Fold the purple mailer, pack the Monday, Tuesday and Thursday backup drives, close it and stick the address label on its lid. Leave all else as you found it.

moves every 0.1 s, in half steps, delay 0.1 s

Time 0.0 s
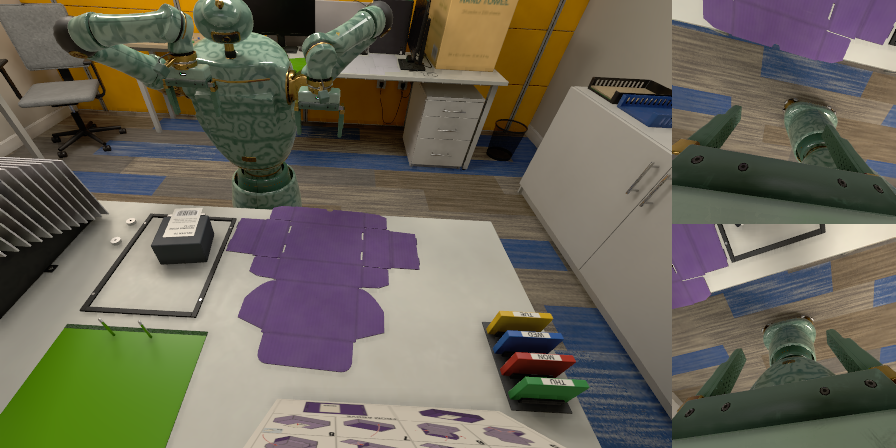C543 R399598471500600501400500506110e328554482 L488608467501600499400501506110e528544527

hold
R499492503 L501492502e492486506
R500478504e502478510 L500478504e480460515
R501460506498500501500e503462518 L498460505498500501500e474440520
R501448506e503452523 L500448504e474432520
R499448503e503452523 L502448504e479438513
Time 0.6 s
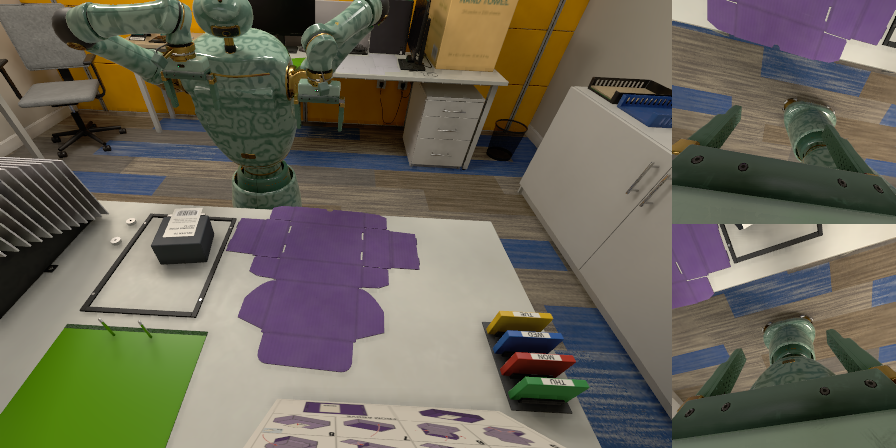C543 R399591472500600500400500506110e329549484 L488602468500600499400500506110e525536529

R500456500e502454519 L500454500e485444506
R500458500e503456518 L499460498e488448503
R499458498e503458516 L500460500e488450503
R499464498e502462514 L500464500e491452499
R499478498e499468509 L499478498e494458492
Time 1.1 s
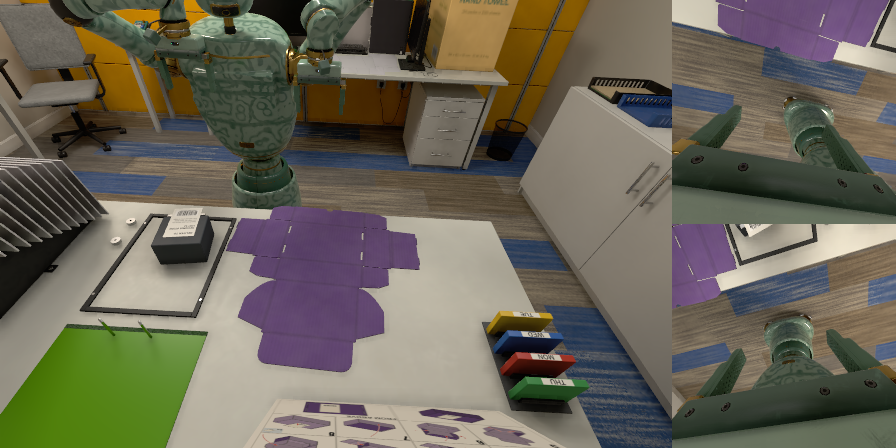C543 R399580472500600500400500506110e330537489 L488590468500600499400500506110e520521531

R500494496e500484504 Le496478491
R499502498502500499500 L499500498500500500500
hold
hold
hold
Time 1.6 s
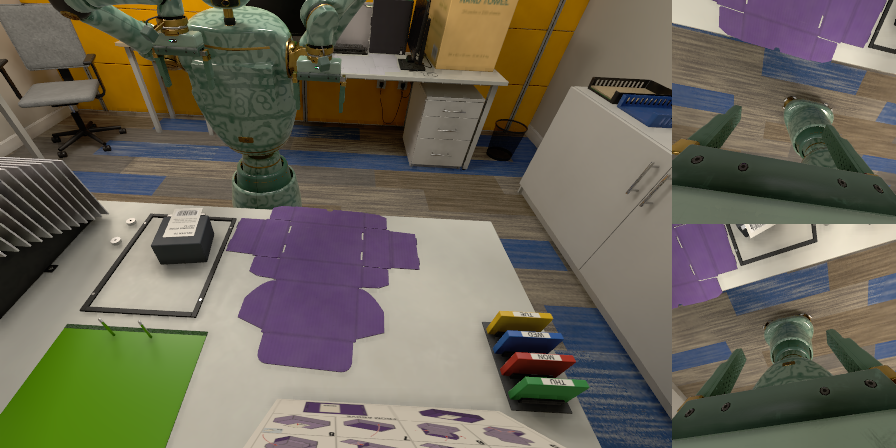C543 R399578471500600501400500506110e330533490 L488589467500600499400500507110e520516530

B500501500
R500498500 B500506500
B500513500
B500522500
B501529501
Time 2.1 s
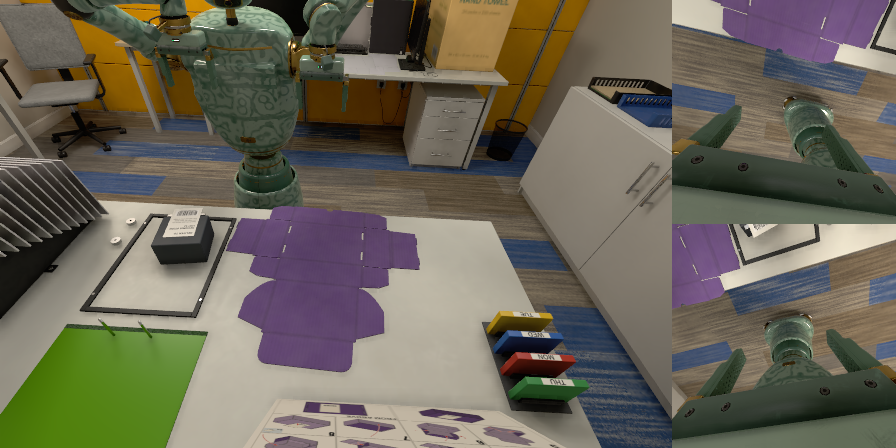C543 R402578471501600501400501506110e332533490 L491588467501600499400501507110e522516530

B501536501
B501542501
B501548500
B501552501
B501555501
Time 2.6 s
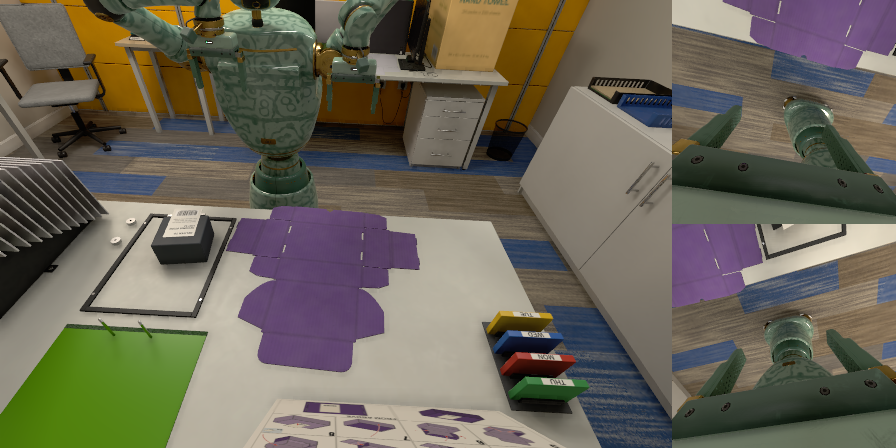C543 R425578469500600501400500506110e352533488 L513589466501600499400501506110e542516529

B501558501
B501559501
B501559501
B501557501
B501555501
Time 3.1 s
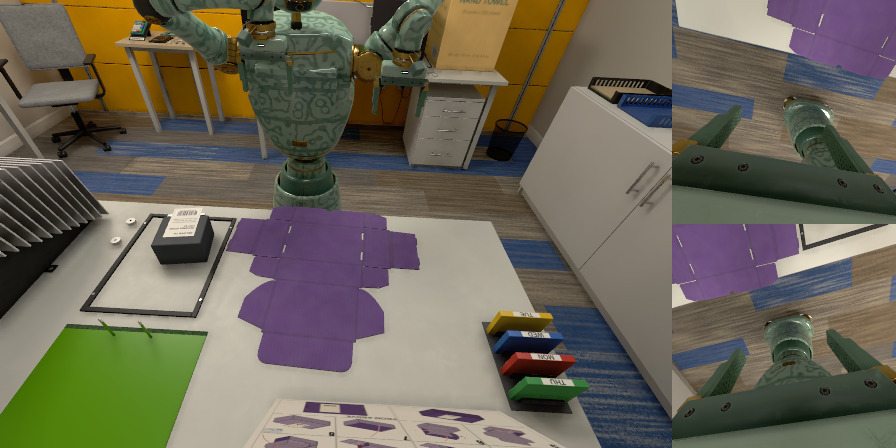C543 R456578467500600501400500505110e383533485 L545589463500600499400500506110e573516527

B501553501
B501549500
B501543500
B501536501
B500529501
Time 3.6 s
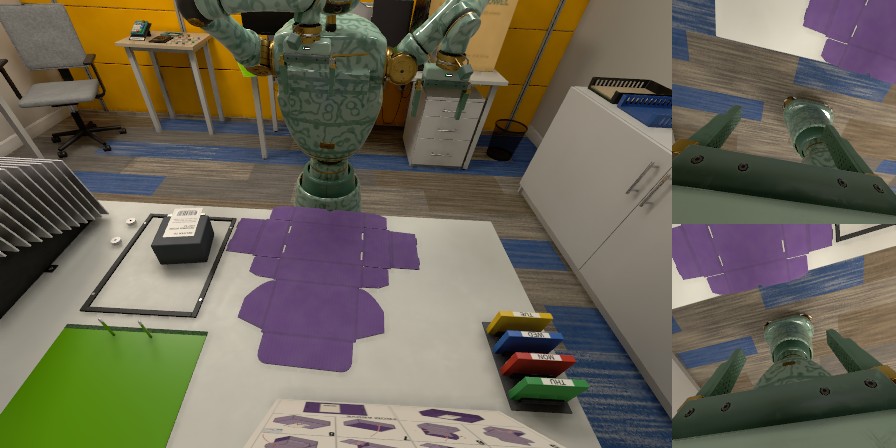C543 R482578465500600501400500505110e410533483 L571589462500600499400500506110e600516525

B500522500
B500514500
B500506500
hold
hold
